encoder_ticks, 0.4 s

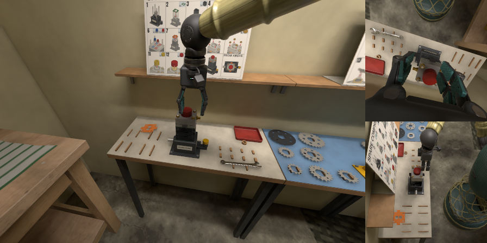R joints 156 21 45 111 -33 -69 62, 585 -24 260, 0 1 -100, 15 99 1, 65. Torso joints 443. Camera 138 1 509, 82 2 -57, 2 -100 0
3827,2283,2563,3311,1671,1267,2751,65,443

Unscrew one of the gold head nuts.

3822,2282,2547,3336,1657,1303,2756,26,443
